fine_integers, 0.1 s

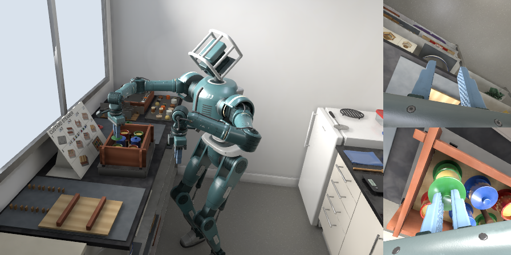R 547 -155 1010, -1 -1 -100, 6 -100 1, 14. L 448 302 1087, 0 0 -100, 37 93 0, 34. Base. Camera 1108 1330 1838, -52 -73 -44, -83 55 6
54694,-15527,100972,31322,904,-119,1367,44845,30245,108662,-5925,-30829,13,3440,0,0,0

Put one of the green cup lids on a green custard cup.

54685,-15656,100017,31341,915,-71,0,44832,30226,108677,-5922,-30829,17,3440,6,13,0
